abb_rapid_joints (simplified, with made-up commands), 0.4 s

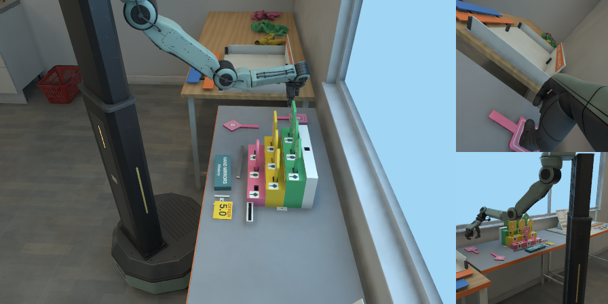R joints 32 41 53 38 -85 -77, 703 -231 110, 3 3 -100, 71 71 4, 20, tips 22 29 128, 23 84 130, 8 52 90, -13 48 80. Torso joints 673. Base. Camera -528 -1167 994, 51 59 -63, 75 -66 -1
MoveAbsJ [31.9,41.4,52.6,38.1,-85.0,-77.3], v10, fine, tool0;
g_MoveTo 20.0;
Set_thumb [22.4,29.0,128.3];
Set_index [22.7,83.8,130.3];
Set_middle [8.3,52.4,89.5];
Set_ring [-13.3,48.4,80.2];
Set_torso [673.4];
Set_base [0.0,0.0,0.0];

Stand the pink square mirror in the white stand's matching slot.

MoveAbsJ [31.9,41.4,53.6,38.1,-85.7,-76.7], v150, fine, tool0;
g_MoveTo 20.5;
Set_thumb [22.4,28.0,128.3];
Set_index [22.6,83.5,130.3];
Set_middle [8.3,52.3,89.5];
Set_ring [-13.3,47.6,79.7];
Set_torso [630.9];
